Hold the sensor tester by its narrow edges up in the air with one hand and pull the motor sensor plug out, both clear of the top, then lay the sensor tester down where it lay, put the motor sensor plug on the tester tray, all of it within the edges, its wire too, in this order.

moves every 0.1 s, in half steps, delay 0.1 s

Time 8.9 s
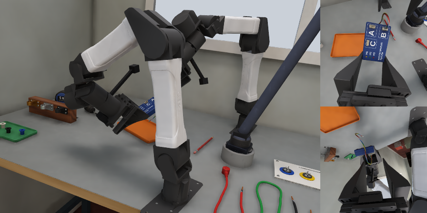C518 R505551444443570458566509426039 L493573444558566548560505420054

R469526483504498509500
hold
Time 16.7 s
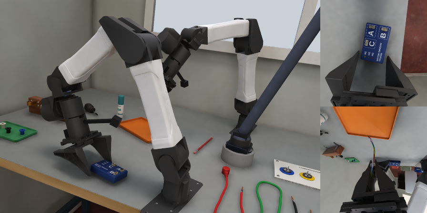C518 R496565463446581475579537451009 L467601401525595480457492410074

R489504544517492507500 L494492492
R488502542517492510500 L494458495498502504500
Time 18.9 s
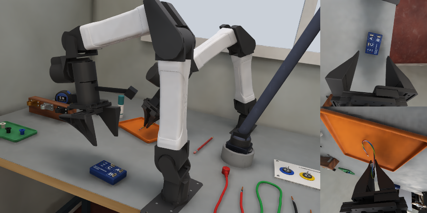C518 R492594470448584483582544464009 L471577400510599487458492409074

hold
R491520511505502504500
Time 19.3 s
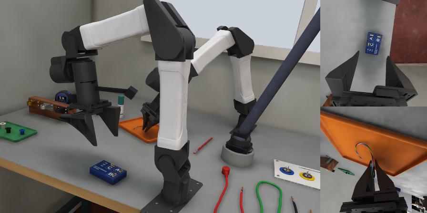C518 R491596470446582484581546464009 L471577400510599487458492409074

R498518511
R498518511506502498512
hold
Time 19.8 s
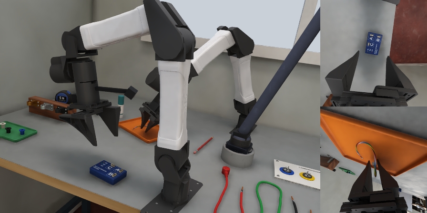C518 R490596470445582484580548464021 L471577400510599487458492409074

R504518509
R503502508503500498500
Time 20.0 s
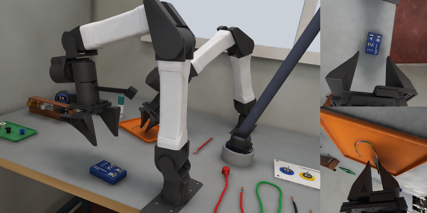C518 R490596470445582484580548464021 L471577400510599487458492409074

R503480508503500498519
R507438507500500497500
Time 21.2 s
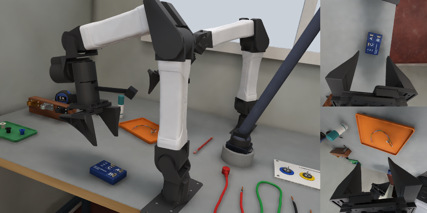C518 R500567475444581485580548464075 L471577400510599487458492409074

R507486493
hold
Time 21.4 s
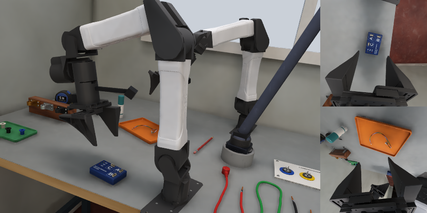C518 R501568476445582486580547464075 L471577400510599487458492409074

hold
hold
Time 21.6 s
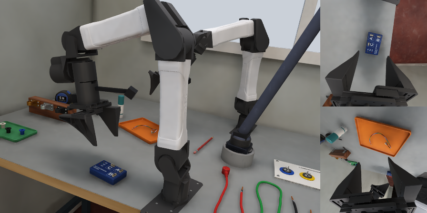C518 R501568476445582486581547464075 L471577400510599487458492409074

hold
hold
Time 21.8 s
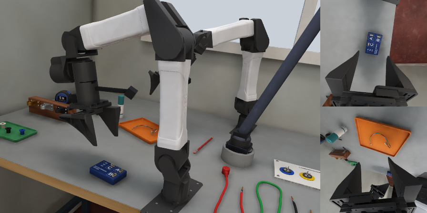C518 R501568476445582486581547464075 L471577400510599487458492409074

hold
hold
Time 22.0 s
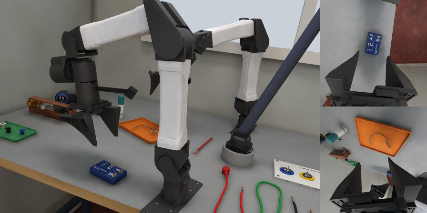C518 R501568476445582486581547464075 L471577400510599487458492409074

hold
hold
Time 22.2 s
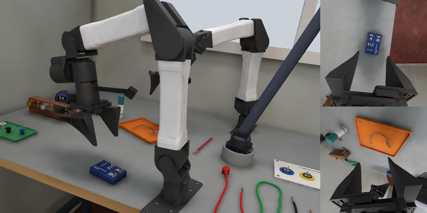C518 R501568476445582486581547464075 L471577400510599487458492409074

done
